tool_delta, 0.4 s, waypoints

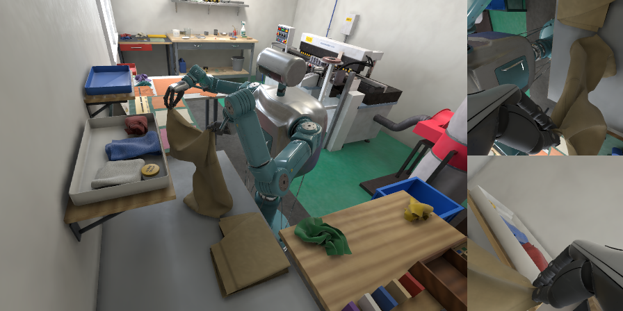R -270 466 995, -35 86 -36, -54 -50 -68, 0, tips 14 37 125, 21 49 125, 5 52 126. L -45 408 712, -75 42 51, -64 -64 -42, 0, tips 16 -35 125, 21 -50 125, 5 -47 126. Base. Camera 860, 4 59 80, 100 -7 0

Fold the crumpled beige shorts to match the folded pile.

R500501497500500500500t505537482i497478488m500488493 L502499500t503464483i496523489m501512493 B500500500
